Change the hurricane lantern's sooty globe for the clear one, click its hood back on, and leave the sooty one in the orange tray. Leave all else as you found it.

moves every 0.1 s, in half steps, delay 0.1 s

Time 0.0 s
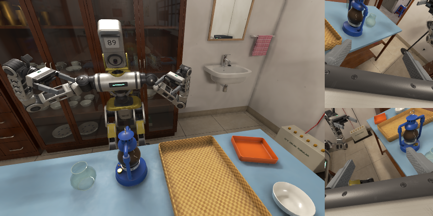C531 R394564403593536495492506401110e313604434 L503583441434527429425479562110e539637501

hold
R500496500 L500496500
R500486500e500486500 L500486500e500486500
R500472500e500472502 L500472500e498472500
R500460500e500460500 L500460500e498460500
R500450500e501452496 L500450500e504452499
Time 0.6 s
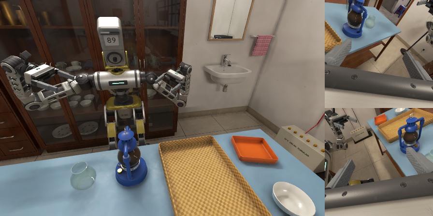C531 R394560403593536495492506401110e314601433 L503578441434527429425479562110e539634501

R500446500e503450495 L500448500e508448500
R500452500e503456497 L500454500e504454501
R500460500e500460500 L500458500e500458500
R500460500e500460502 L500458500e498460500
R500456500e500456500 L500456500e500456500
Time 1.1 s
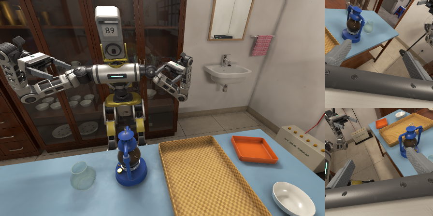C531 R394547403593536495492506401110e314589433 L503566441434527429424479562110e540621501

R500456500e500456500 L500458500e500458500
R500460500e500458502 L500460500e500460500
R500460500e500460502 L500460500e500460500
R500462500e500460500 L500460500e498460500
R500460500e500460500 L500458500e498458500
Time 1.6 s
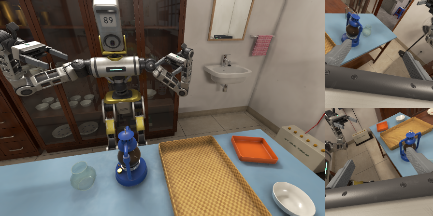C531 R394535403593536495492506401110e314577433 L503554441434527429424479562110e540610501

R500462500e499460504 L500462500e496462501
R500470500e496466507 L500472500e491472502
R500486500e497480505 L500486500e491486502
hold
hold
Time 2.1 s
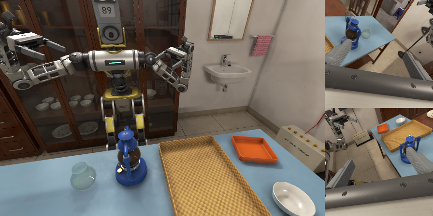C531 R394529403593536495492506401110e313568434 L503547441434527429425479562110e538602501

hold
R500498500
hold
B505500500
B518500500
B534500500
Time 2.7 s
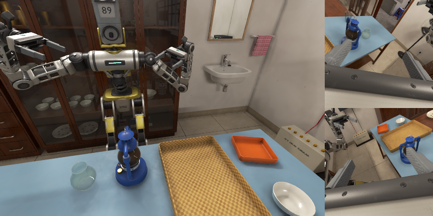C531 R394528402593536495492506401110e314569433 L503547440434526429424479562110e539602501

B547500500
B555500499
B558500499
B556500499
B549500500
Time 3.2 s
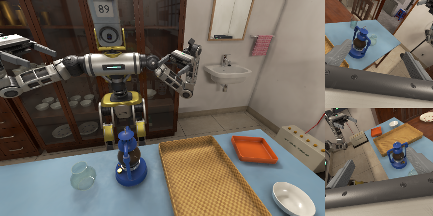C531 R399529375593536494492506401110e318569410 L509547414434527429425479562110e544602477

B537500500
B522500500
hold
hold
hold
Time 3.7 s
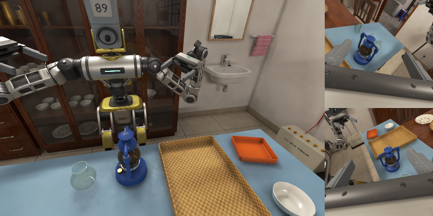C531 R402529361593536495492507401110e322569393 L511547400434527430425479562110e547602460

hold
hold
hold
E501501
E514511
E540532
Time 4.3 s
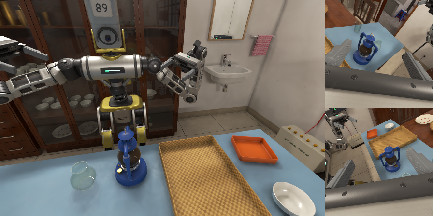C531 R402528362593536494492506401110e322569394 L511547401434527429425479562110e547602461

E568555
E583567
E574560
E548538
hold
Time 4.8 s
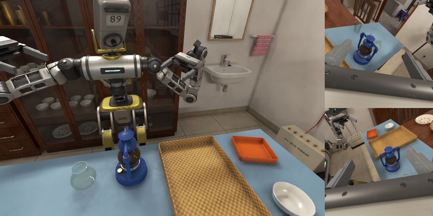C531 R402528362593536494492506401110e322569393 L511547400434527429425479562110e547602460

hold
hold
hold
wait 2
R508506499500502503500 L498510496
R518514499502506504497 L494522488500500497491
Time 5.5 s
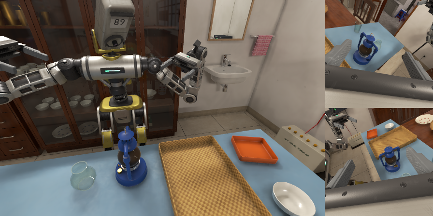C531 R402528362593536494492506401110e322569393 L511547400434527429425479562110e547602460

R537524498504510508500 L490542477501498496500
R552536497505516514497 L484560468502496494489
R568546496507520518500 L478578459500496493500
R575554496509524522497 L475590454502496491491
R579558494510526523500 L474594451502496491500
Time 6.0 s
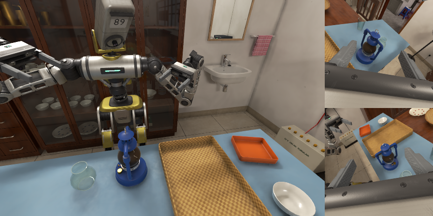C531 R413536361588545486480509402104e324567391 L508560394437530428423482561090e539610462

R581558495509526522497 L476594452502496491490
R581558495509526522500 L474594451502496491500
R581558495509526522496 L470594453501494488489
R580558497509526522500 L465594456501494488500
R578558496509526522497 L461592461503496490489
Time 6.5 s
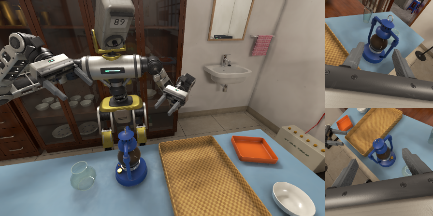C531 R435552360572563471456510411094e339562376 L500585381442536426419488558060e525620468

R578556496510526523500 L452590467503496490500e443522520
R580558497510526523497 L442586474503494490489e436522522
R577558497508526523500 L427576491501494488500e433518530
R571560495509526522500 L418564503500496490493e431512536
R554558488508522519500 L422548511502496491500
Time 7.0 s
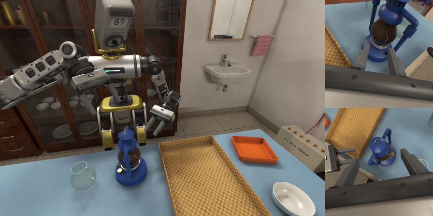C531 R456567359549579463434506425088e366556365 L486608373449542425416496554038e509625474

R535552484506518515497 L432538511502496494500
R518540486504512511500 L451526509501498496500
R509526492502508507500 L471516506
R504512495 L488506503501500498500
L494502501501500498497
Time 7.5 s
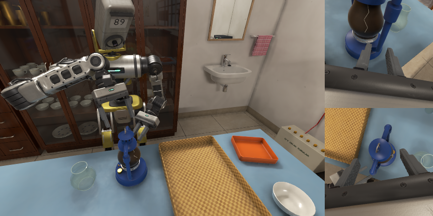C531 R465579356532586461423500436085e381556363 L470617375454545424415500552031e496626481

R500500500
hold
hold
hold
R502508497 L498504496
R507518490 L494508488
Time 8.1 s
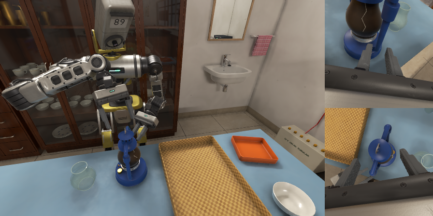C531 R465580356532586461423500436085e381557363 L470618375454546424415500552028e496626481

R515536484 L487512480
R518552479 L482516474
R520558477 L482518471
R520552477 L482516471
R516538482 L487514478
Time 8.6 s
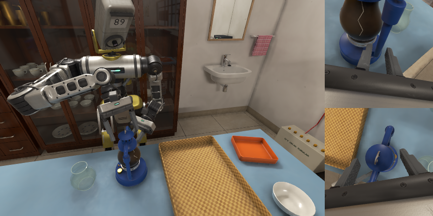C531 R469591351532587461423500436085e382562364 L466621369454546424415500552028e493627477

R508526489 L491510486
R504512495
hold
L500500500
R500500500500500500460 L500500500500500500472
R500500500500500500460
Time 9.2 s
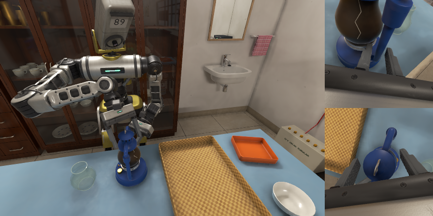C531 R471596348532586461423500436085e383565364 L464623367454546424415500552028e492628474

R500500500500500500460
R500500500500500500460
R500498500500500500490
R500498500500500500490
R500498500500500500490
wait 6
R499498502
R499496502
hold
hold
R499492502 L502508501
R499488502 L503516502503498500500
R500482500 L504524505504498498500
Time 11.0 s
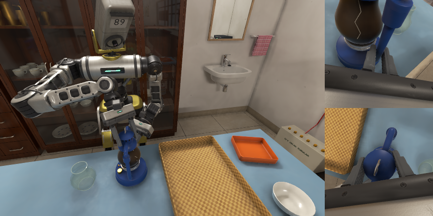C531 R471596349532586461423500436056e383565364 L464623367454545424415500552013e492628474

R500474500 L504532505508498496500
R500476500 L505536506
R501478498 L505540506511500496500
R501476498
R501476498
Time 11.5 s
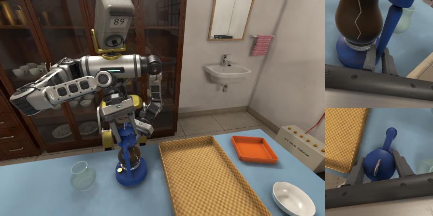C531 R471591349532586461423500436056e384562364 L464623367454544423414501551013e492628476

R501476498 L505532504
R501474498 L503524502510500497500
R501476498 L502512501507500498500
R501480498 L501502498504500501500
R501488498 L501500498503500500500
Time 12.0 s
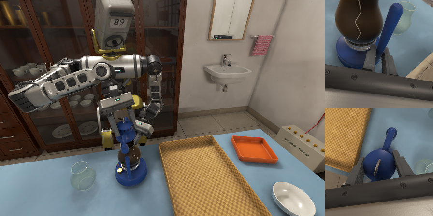C531 R471584349532586461423500436056e385558363 L464623367454545423414501551013e492628475

L500500500
hold
hold
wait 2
R499502502
hold
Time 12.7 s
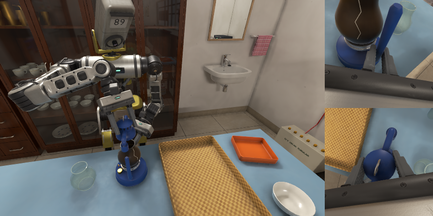C531 R471583349532586461423500436056e385557363 L464623367454545424414500552013e492628474

R498502499
hold
hold
R492496501 L500500500500500500515
R479490502
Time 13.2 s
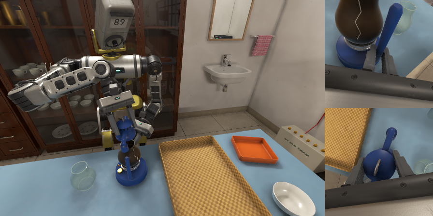C531 R471583349532586461423500436056e385558363 L464623367454545424414500551013e492628474

R455480504
R435476504 L502500501
R414478505 L504496508
R401486506 L508490516
R392492507 L520480527
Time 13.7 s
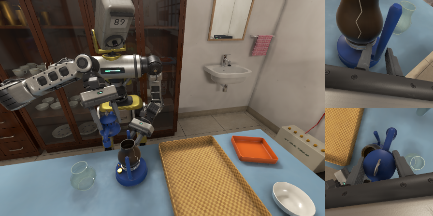C531 R454578350532586461423500436056e372557364 L465622368454545424414500551028e492628475

R391496506 L534470535504498498509e515496516
R392496507 L551456518511494496500
R392498507 L564446495519490492518
R392498504 L569440474526488489500
R392498504 L562442467528486489510
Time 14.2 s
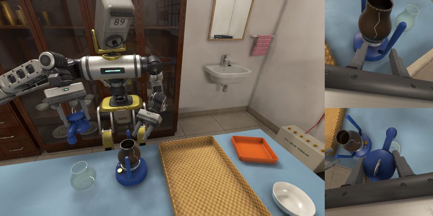C531 R426577351532586461423500436056e345559372 L477612371460555426412499547046e498628470

R392496507 L542444464528486489500e564470351
R394496508 L518450463528486489509e571450358
R405496507 L482456464530484487500e554438363
R419498505 L454464465527484488505e527432370
R443498503 L442472471523488490500e514430391
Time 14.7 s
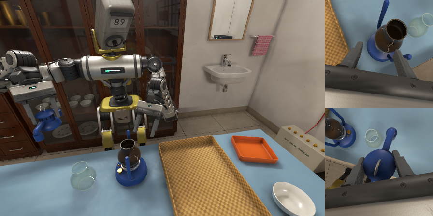C531 R399576353532586461423500436056e320559394 L481598362476576439406498534070e513619432

R464498501 L444480478519490492500e520428413
L459486485512494494500e520440440
R496500499 L476492489507496498500e514460465
R500500500 L488496496e506482485
L496498499502500501503
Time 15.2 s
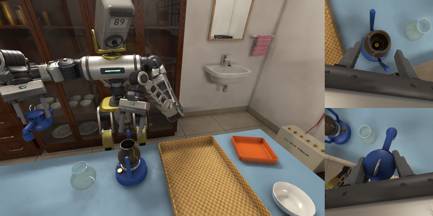C531 R392576353532586461423500436056e315557403 L470594357486584448404500527070e518603411

hold
hold
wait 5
L500500503
hold
L500500500
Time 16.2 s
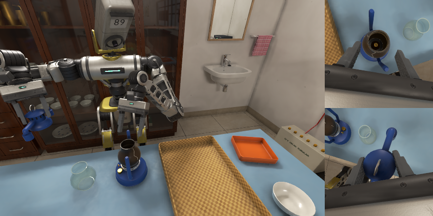C531 R392576353532586461423500436056e314557403 L470594357485584448404500527073e518603411

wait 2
L500506497
L499514492e514496505
L496526482e524490508
L494534475e527488508
L494538475e525490506
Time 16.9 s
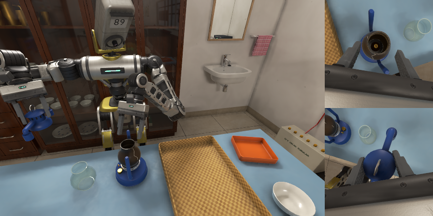C531 R392576353532586461423500436056e314557403 L470597355485584448404500527073e520602412

L494536478e524490505
L495528484e518490503
L496518489e513492502
L499508494
hold
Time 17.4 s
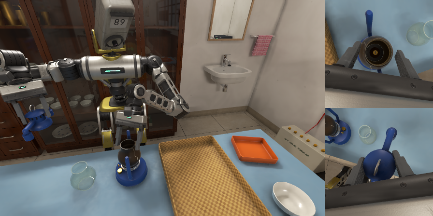C531 R392576353532586461423500436056e314557403 L468605350485584448404500527073e525599413

hold
L500500500500500500477
hold
hold
hold
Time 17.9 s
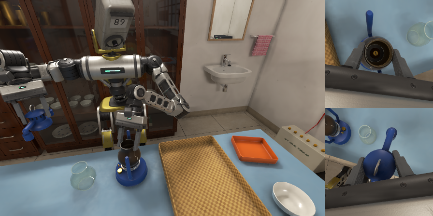C531 R392576353532586461423500436056e314557403 L468606350485584448404500527057e526599413

hold
L499500502500500500492
hold
L500500500
hold
L500498500500500500504
L500488500
L500474500e510476487
L500452500e519450474
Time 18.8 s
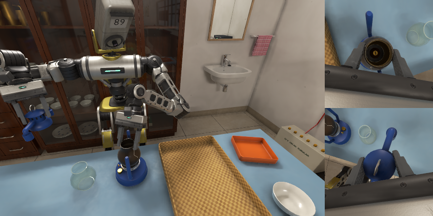C531 R392576353532586461423500436056e314557403 L468604350485584448404500527057e525599412

L509436502500498500500e529432472
L542440507500490500500e550430493
L578458513500480500500e563450522
L600480517500476500500
L607494520500474500500
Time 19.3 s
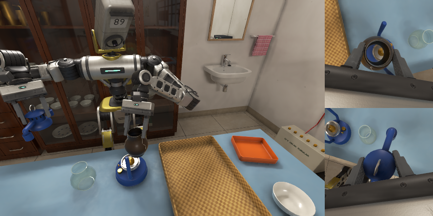C531 R392576353532586461423500436056e314557403 L479591352490584447402500518057e536584410

L610500520500472500500
L610502520500472500500
L610504520501472498500
L609502521501472498500
L608502523500472500500
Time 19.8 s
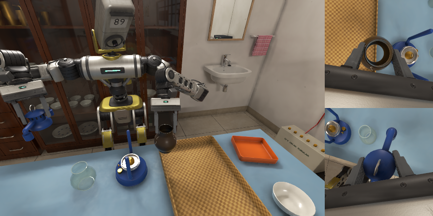C531 R392576353532586461423500436056e314557403 L508592357504584447400500493057e550581428

L609502524498472499500
L609504524498472499500
L608504523500472500500
L609502521500472500500
L610502523501472498500e516472559
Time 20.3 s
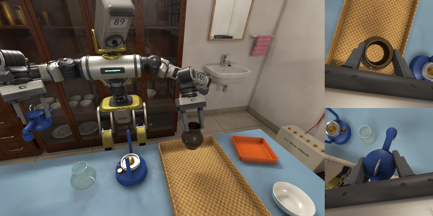C531 R392576353532586461423500436056e314557403 L537593363517584449405500468057e560575448

L609502524501472498500e512470554
L609502524500470500500e509470549
L609502524500470500500
L606504525500472500500
L606502525500472497500
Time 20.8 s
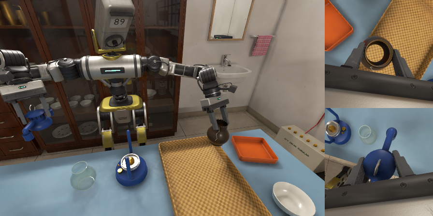C531 R392576353532586461423500436056e314557403 L567593369530584456417500444057e563567461

L608502526500472497500
L608502526500472500500
L608502526500472500500
L606504525500472500500
L605510523500474500500
